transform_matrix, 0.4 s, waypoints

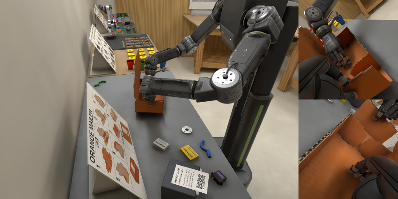R 497 -21 814, 1 1 -100, 16 99 1, 81, tips 12 -11 103, 18 89 104, 3 90 105, -11 90 102, -23 86 87. L 494 189 893, 0 -6 -100, -2 100 -6, 0, tips 13 -34 103, 14 -44 103, 6 -37 54, -8 -34 48, -18 -34 44. Base. Camera 496 975 1463, 1 -82 -57, -100 -1 -1
right matrix: -0.987 0.159 0.013 0.497 0.159 0.987 0.007 -0.021 -0.012 0.009 -1.000 0.814; gripper: 0.081; thumb: 0.012 -0.011 0.103; index: 0.018 0.089 0.104; middle: 0.003 0.090 0.105; ring: -0.011 0.090 0.102; little: -0.023 0.086 0.087
left matrix: -1.000 -0.021 0.005 0.494 -0.021 0.998 -0.059 0.189 -0.004 -0.059 -0.998 0.893; gripper: 0.000; thumb: 0.013 -0.034 0.103; index: 0.014 -0.044 0.103; middle: 0.006 -0.037 0.054; ring: -0.008 -0.034 0.048; little: -0.018 -0.034 0.044
base: 0.000 0.000 0.000

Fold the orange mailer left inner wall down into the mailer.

right matrix: -0.987 0.161 -0.005 0.497 0.161 0.986 -0.040 -0.022 -0.002 -0.040 -0.999 0.802; thumb: 0.013 -0.010 0.104; index: 0.018 0.088 0.105; middle: 0.001 0.091 0.107; ring: -0.011 0.089 0.102; little: -0.023 0.088 0.085
left matrix: -1.000 -0.020 -0.005 0.494 -0.021 0.984 0.177 0.148 0.002 0.177 -0.984 0.919; thumb: 0.015 -0.050 0.096; index: 0.017 -0.029 0.096; middle: 0.006 -0.037 0.053; ring: -0.008 -0.035 0.047; little: -0.018 -0.035 0.043
